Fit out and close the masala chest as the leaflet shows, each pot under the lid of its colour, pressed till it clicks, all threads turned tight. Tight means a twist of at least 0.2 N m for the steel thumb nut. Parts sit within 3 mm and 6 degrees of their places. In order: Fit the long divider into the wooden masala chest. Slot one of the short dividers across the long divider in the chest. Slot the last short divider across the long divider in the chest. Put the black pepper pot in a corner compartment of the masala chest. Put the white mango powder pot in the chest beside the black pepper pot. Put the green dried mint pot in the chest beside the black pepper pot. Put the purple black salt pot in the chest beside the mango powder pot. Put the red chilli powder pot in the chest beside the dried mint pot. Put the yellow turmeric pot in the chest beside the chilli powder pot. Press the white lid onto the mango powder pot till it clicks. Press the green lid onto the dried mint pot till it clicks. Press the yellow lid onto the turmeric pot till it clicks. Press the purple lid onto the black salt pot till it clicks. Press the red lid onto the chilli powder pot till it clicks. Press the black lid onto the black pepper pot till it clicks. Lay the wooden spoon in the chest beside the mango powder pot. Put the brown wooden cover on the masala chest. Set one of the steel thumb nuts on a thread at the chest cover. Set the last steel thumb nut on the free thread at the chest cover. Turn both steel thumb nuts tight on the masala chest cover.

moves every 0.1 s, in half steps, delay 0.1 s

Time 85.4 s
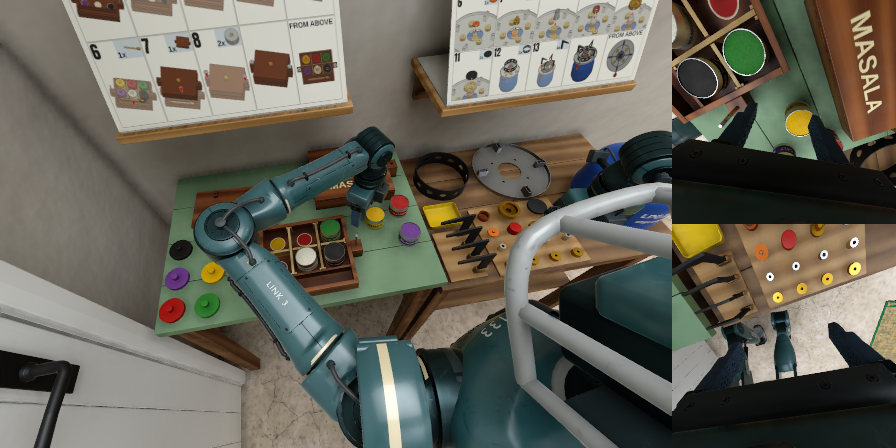C557 R611637330500600500600500506110e682600311 L513654359494600503546500589068e455600311

L599502475498486494500e554492539
L593504467498488492500
L585506462496488493500
L559514472497492495500
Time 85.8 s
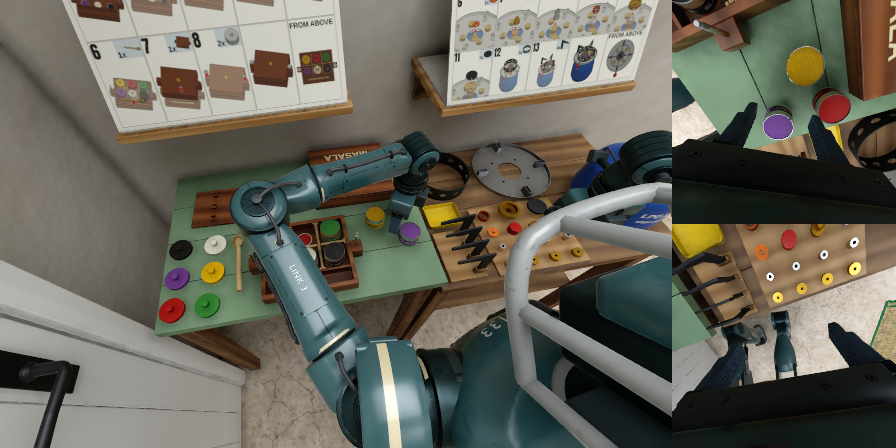C557 R611637330500600500600500507110e682600311 L535655354498600501537500593068e467598320

L533522485499496496500
L513518494
hold
hold
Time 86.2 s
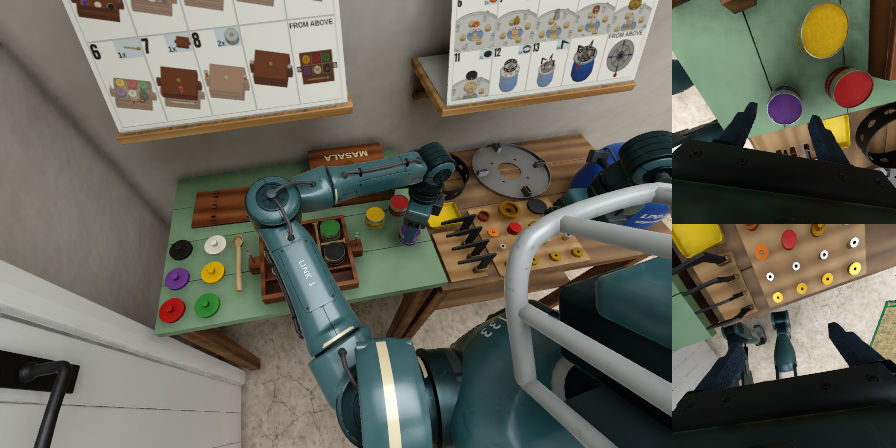C557 R611637330500600500600500507110e682600311 L541658351500600500534500594068e472599323

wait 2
L500508500
L502518501
L502524501
L501524502
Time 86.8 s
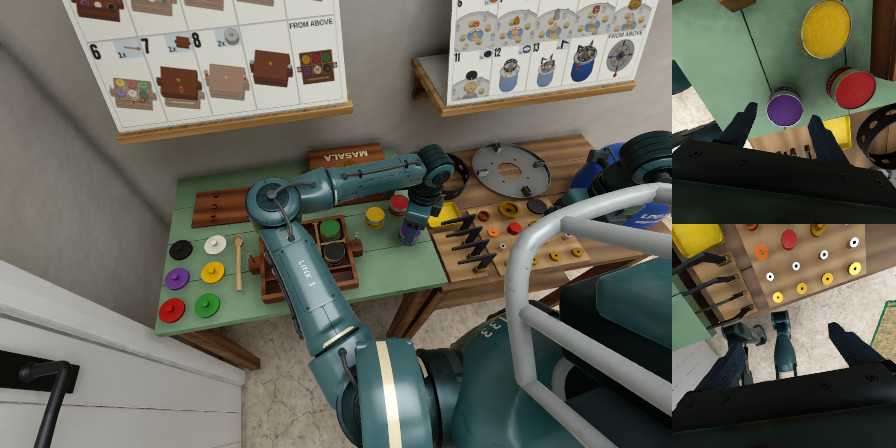C557 R611637330500600500600500506110e682600311 L541660351500600500534500594068e472600324

L500522500
L500520500
L500512500
hold
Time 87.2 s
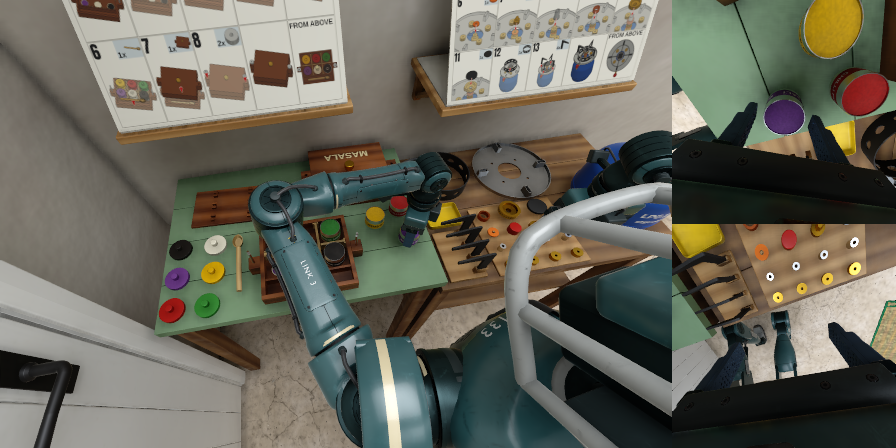C557 R611637330500600500600500506110e682600311 L541665351500600500534500594068e472603324

hold
L500498500499500498474
hold
L500500500500500500500
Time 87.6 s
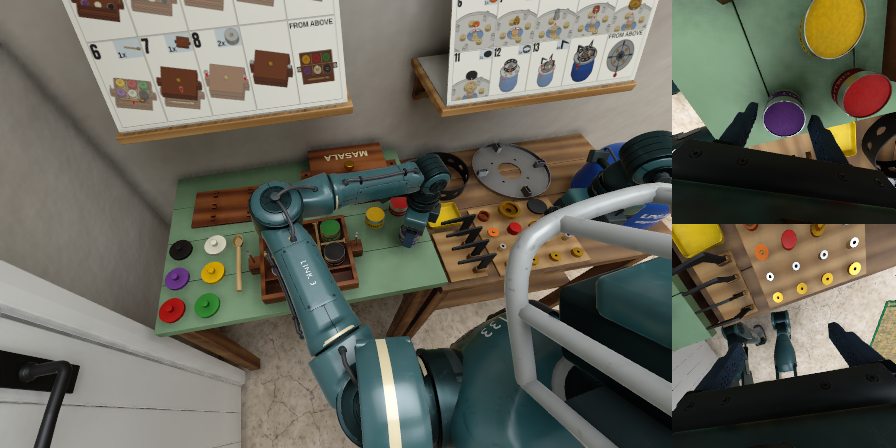C557 R611637330500600500600500506110e682600311 L541665351500600500534500594062e472603324

Le502492499
hold
hold
hold
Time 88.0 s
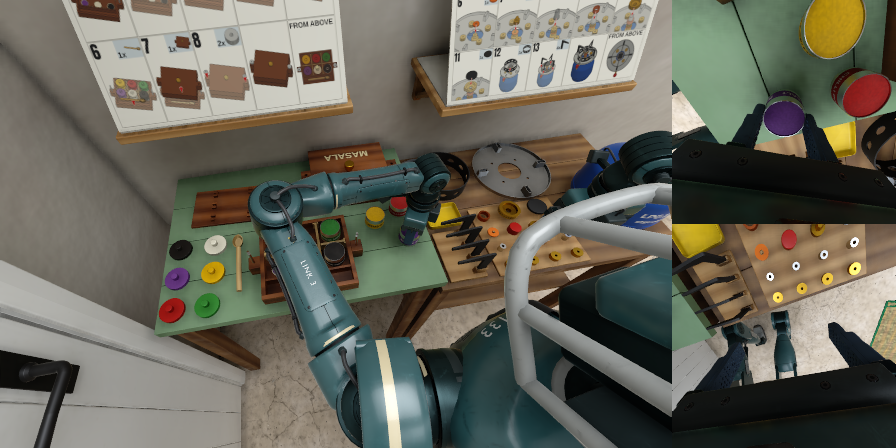C557 R611637330500600500600500506110e682600311 L541665351500600500534500594050e472602324

L500502500500500500490
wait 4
L500488500
L500470500
L498442501
L494422500
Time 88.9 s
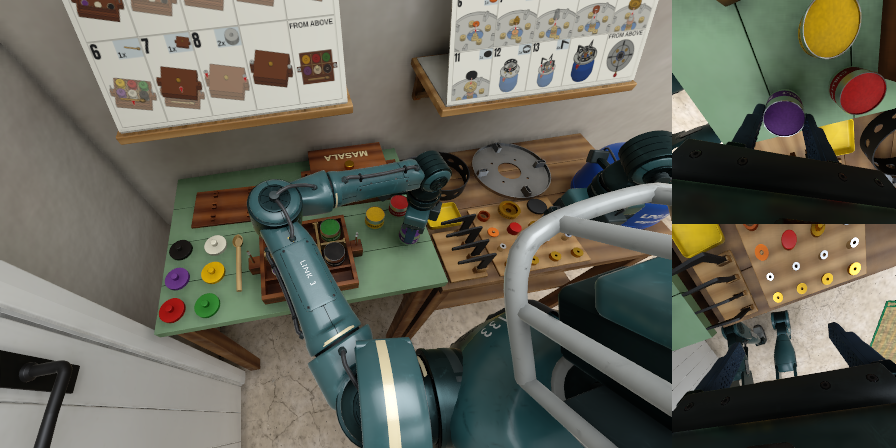C557 R611637330500600500600500507110e682600311 L541662351500600500534500594049e472601324

L478414496
L460418490e471462470
L438436484e452472459
L416456479e436488449
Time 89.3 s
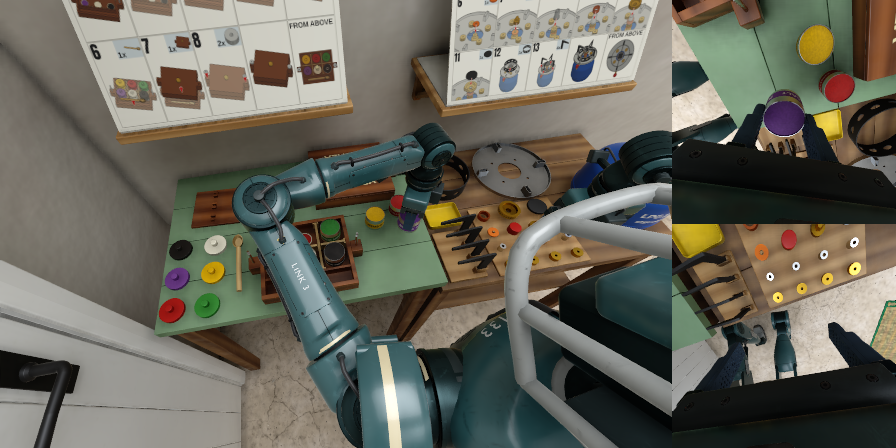C557 R611637330500600500600500506110e682600311 L537645350501600500534500594049e468594319

L403476477
L398488476
L396494474
L394496475
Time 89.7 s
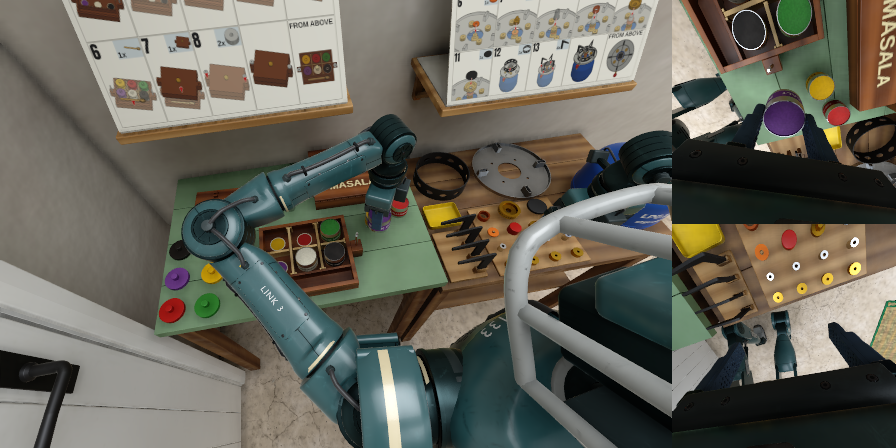C557 R611637330500600500600500507110e682600311 L517638345501600500534500594049e453594307

L395500472e441520421
L397502472
L395504472
L395508472
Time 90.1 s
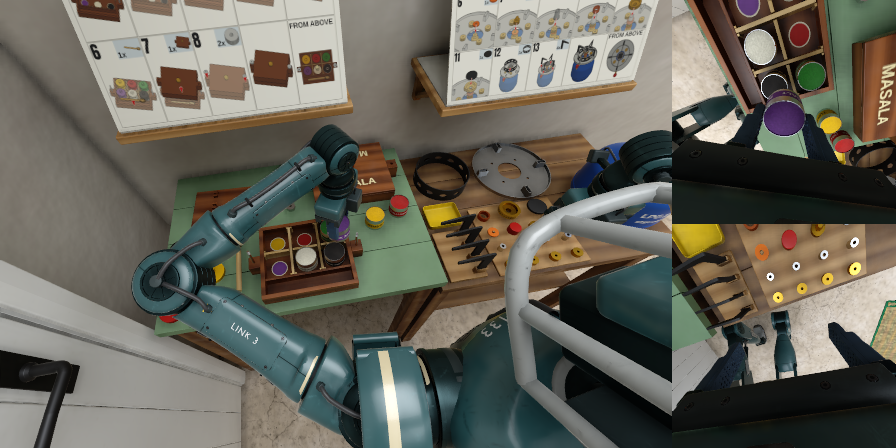C557 R611637330500600500600500507110e682600311 L494638339501600500534500594049e439599289

L397510470
L399512471
L406530476
L421550478
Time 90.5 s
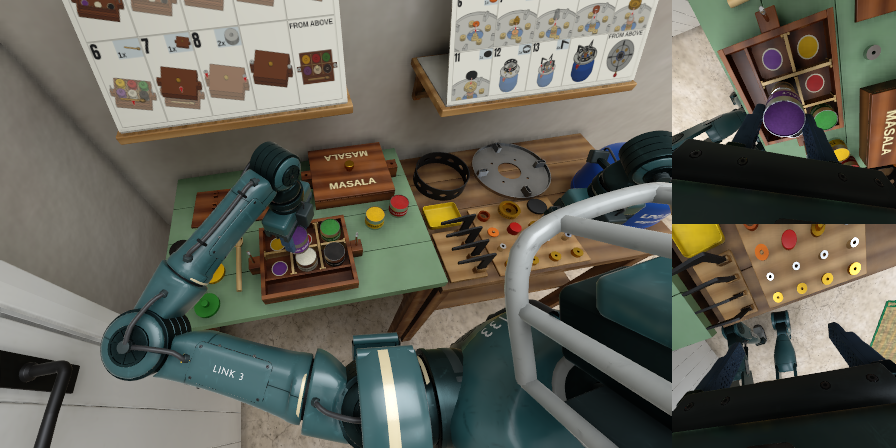C557 R611637330500600500600500507110e682600311 L471640333501600500534500594049e432607272

L451558486
L480552495
L496530499
L499510498
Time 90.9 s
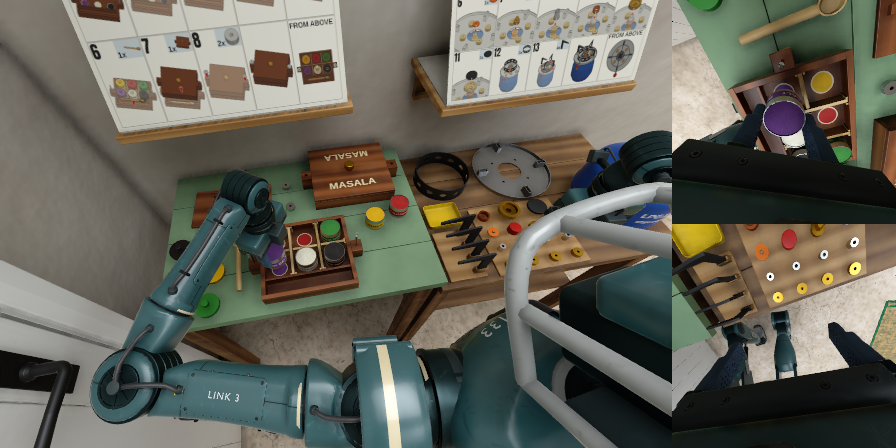C557 R611637330500600500600500506110e682600311 L459652329500600499534500594049e431612262

L500500500
hold
hold
hold
L500506500
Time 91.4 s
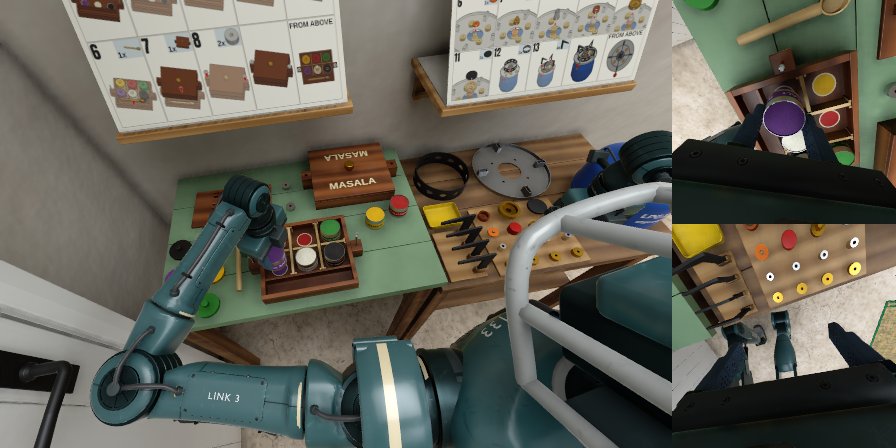C557 R611637330500600500600500506110e682600311 L459653329500600499534500594049e430612261

L500516500
L500526500
L500530500
L500528500
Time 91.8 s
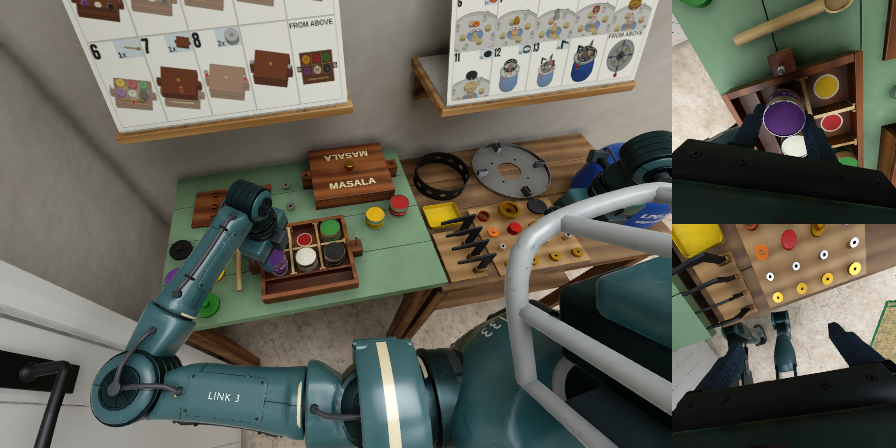C557 R611637330500600500600500507110e682600311 L459657329500600499534500594049e430613261

L499524498
L500518500
L500512500500500500510
L500506500500500500508
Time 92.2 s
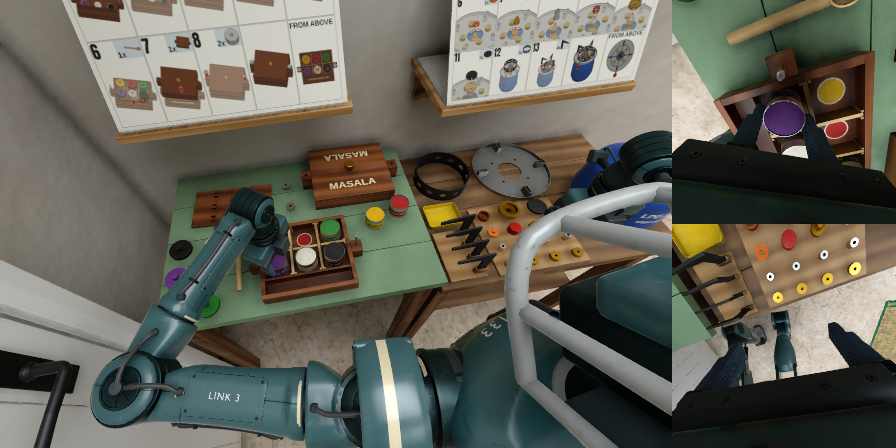C557 R611637330500600500600500507110e682600311 L459662329500600499534500594050e430614260

hold
hold
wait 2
L502486499
L505470503
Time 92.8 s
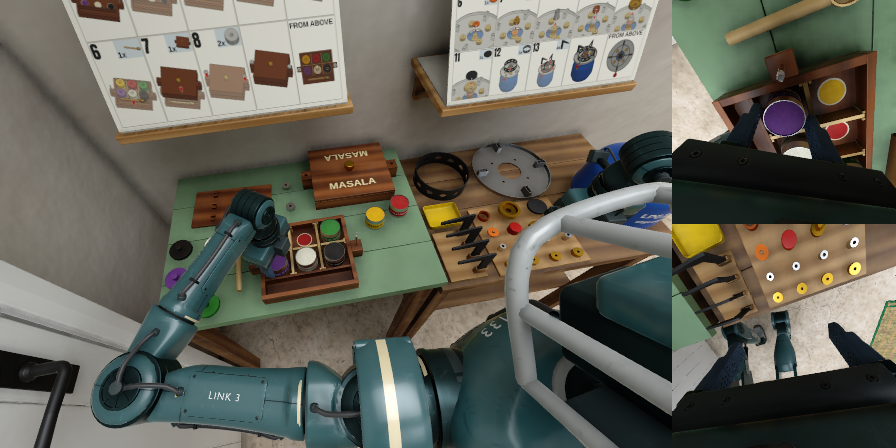C557 R611637330500600500600500506110e682600311 L459663329500600499534500594057e430614260

L527458515
L550454532500500500511
L572462545e515468577
L584472550
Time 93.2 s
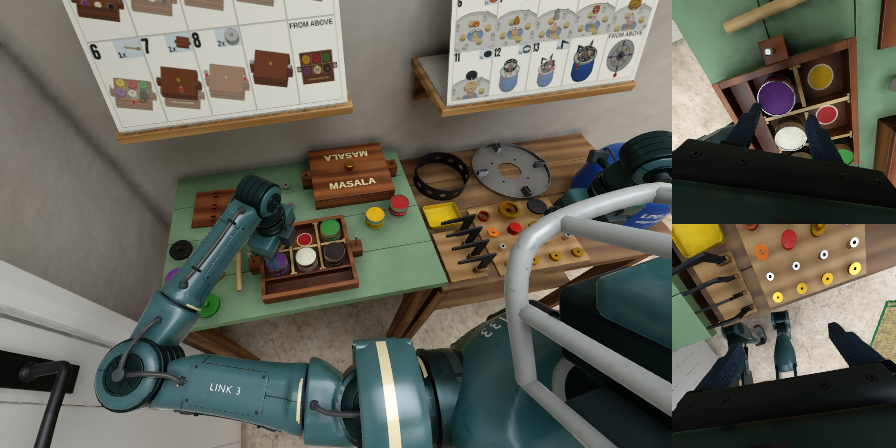C557 R611637330500600500600500506110e682600311 L465654333500600500534500594062e431612267

L587476553
L589480555
L589482555
L591486552
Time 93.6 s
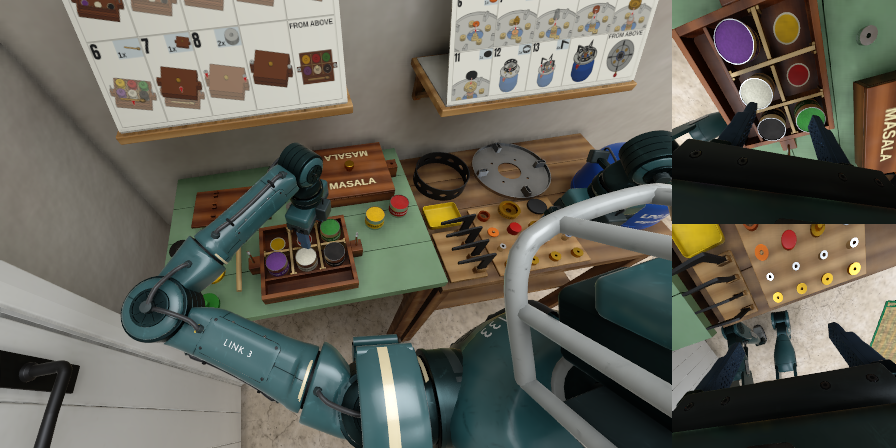C557 R611637330500600500600500506110e682600311 L484649344500600499534501594068e437604286

L591492552500500500500e558474584
L593496554e563476578
L593502552e565486573
L592510550e571492570
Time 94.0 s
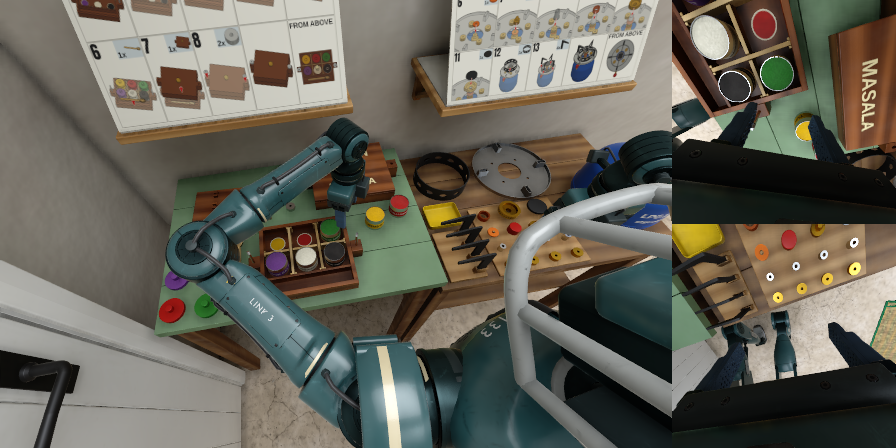C557 R611637330501600500600499507110e682600311 L504647356500600499534501594068e450599305

L592516548e573496563
L594522547e576502558
L589526546e579508553
L582530542e574512544
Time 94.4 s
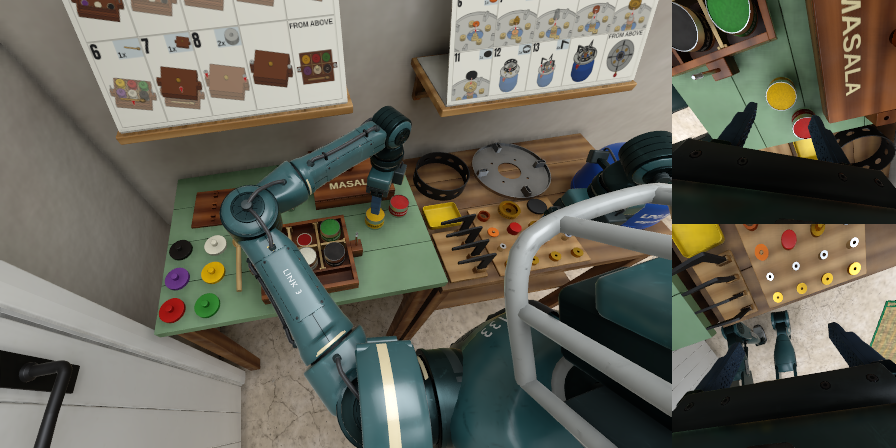C557 R611637330501600500600499506110e682600311 L524650367500600499534501594068e466598320

L557536528
L529536515
L508524506
hold
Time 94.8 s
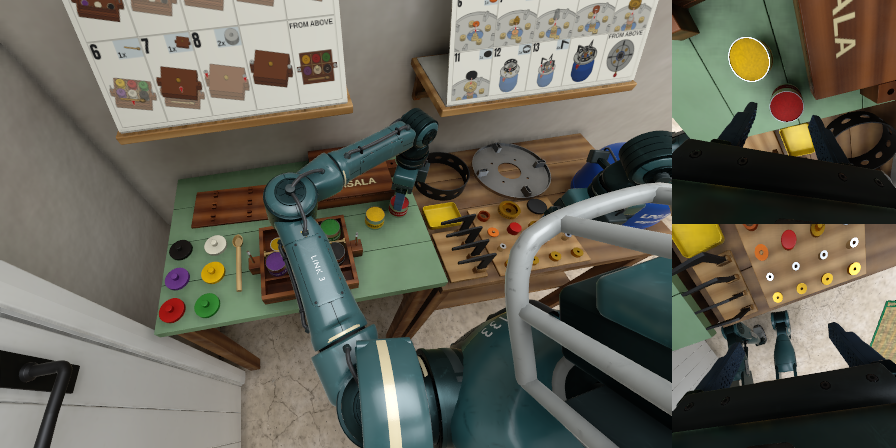C557 R611637330500600500600500507110e682600311 L537657373500600499534501594068e478601327

L498500501502500499500
hold
L500502500
L500510500
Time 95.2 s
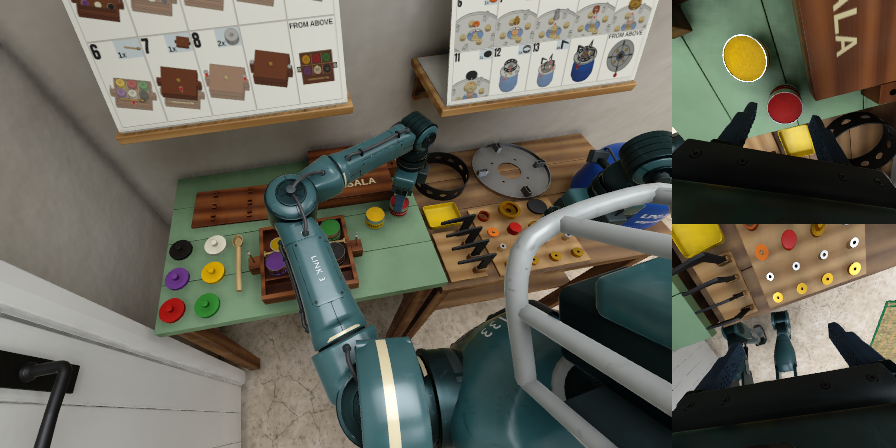C557 R611637330500600500600500507110e682600311 L537658373500600500534500594068e478602327

L500518500
L499524502
L499526502
L500524500
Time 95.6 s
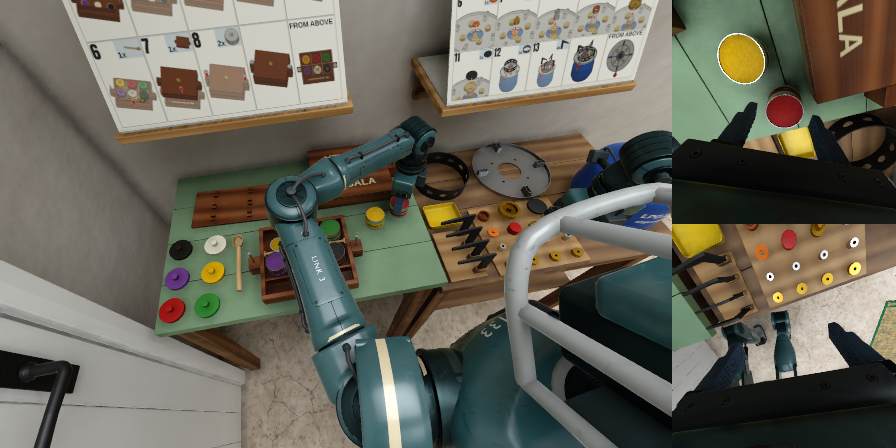C557 R611637330500600500600500506110e682600311 L537661373500600500534500594068e478604327

L500518500
L500510500
hold
hold
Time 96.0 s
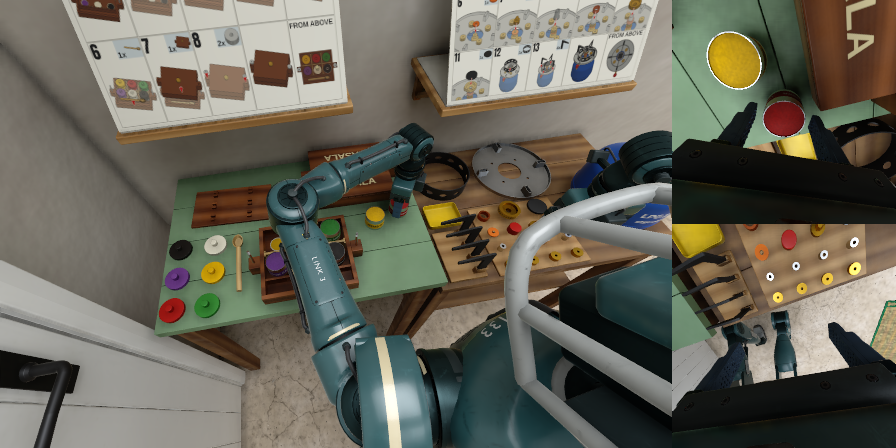C557 R611637330500600500600500506110e682600311 L537665374500600500534500594068e478606327

L500500500500500500474
hold
hold
hold
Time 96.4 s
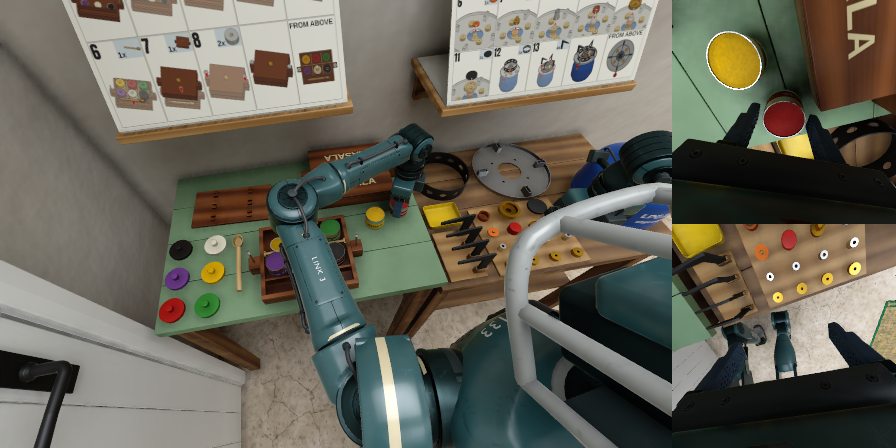C557 R611637330500600500600500506110e682600311 L537666373500600500534500594057e478606327

hold
hold
hold
L500500500500500500490
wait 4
L499474498
L495448495e494468491
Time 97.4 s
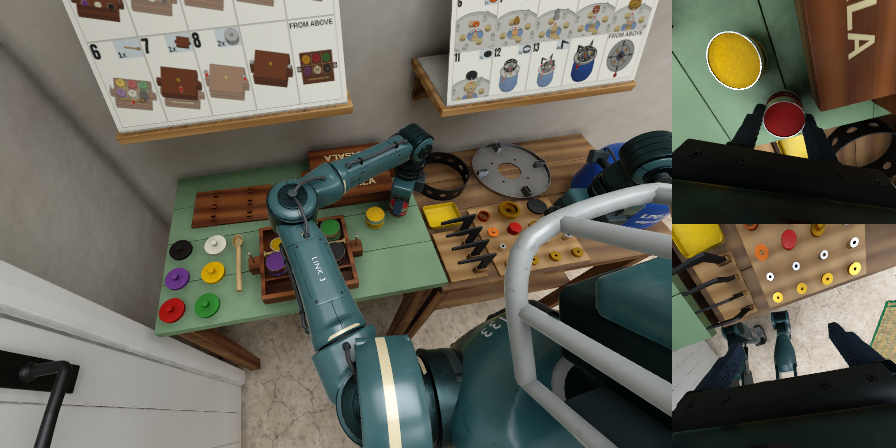C557 R611637330500600500600500506110e682600311 L537665373500600500534500594049e478606327

L477432485
L457432470
L431452461
L411476456
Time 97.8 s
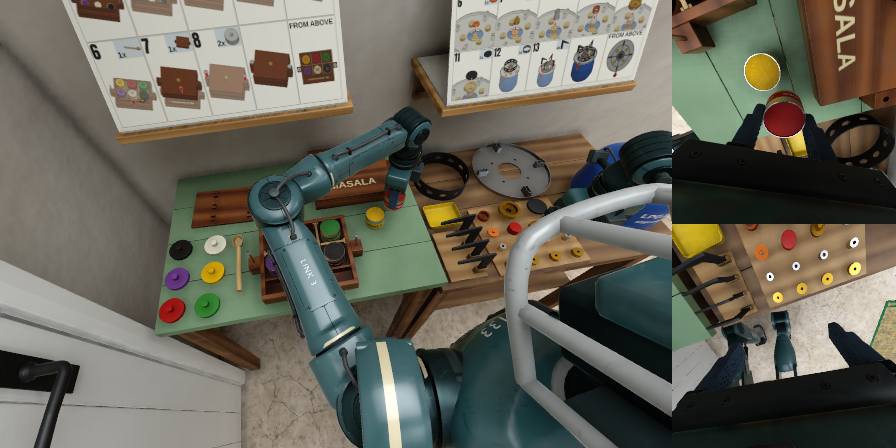C557 R611637330500600500600500507110e682600311 L530651369500600501534499594049e473599324

L399490457
L396494462e423504436
L394496467e430502432
L394496469
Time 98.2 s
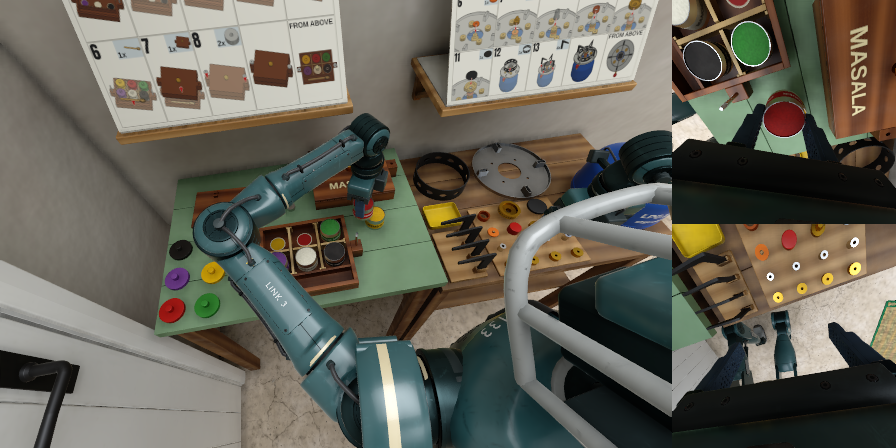C557 R611637330500600500600500506110e682600311 L508649360500600500534500594049e455599311

L394496469
L395496470
L397500470
L403506472
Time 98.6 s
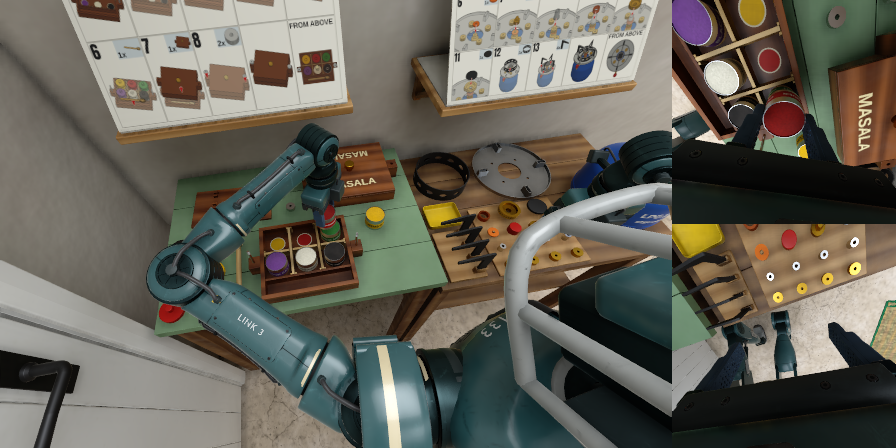C557 R611637330500600500600500506110e682600311 L485648353500600500534500594049e442602295

L435522480
L468534490
L489526497e495504489
Le499496496
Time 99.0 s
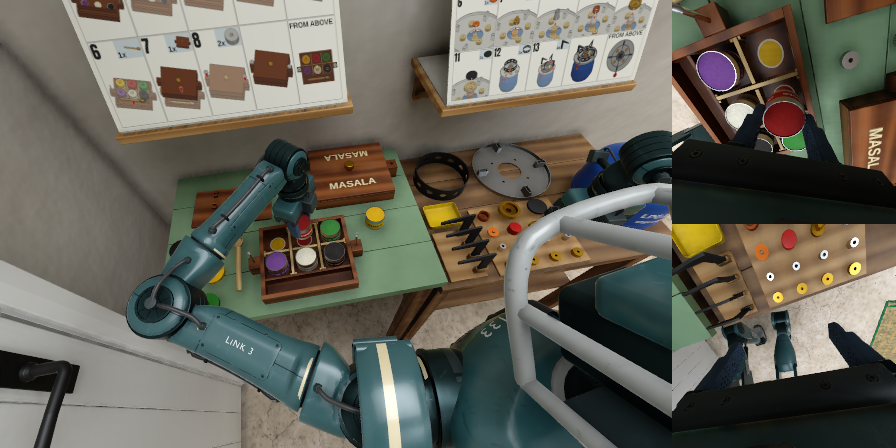C557 R611637330500600500600500506110e682600311 L473653349500600500534500594049e436607285

hold
L502500501
hold
L500500500
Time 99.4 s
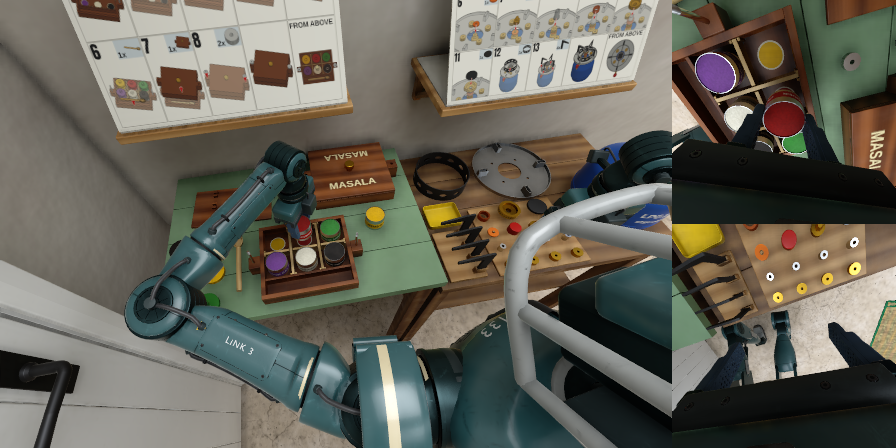C557 R611637330500600500600500506110e682600311 L473654349500600500534500594049e436606285

L500506500
L501518502
L501528502
L500536500
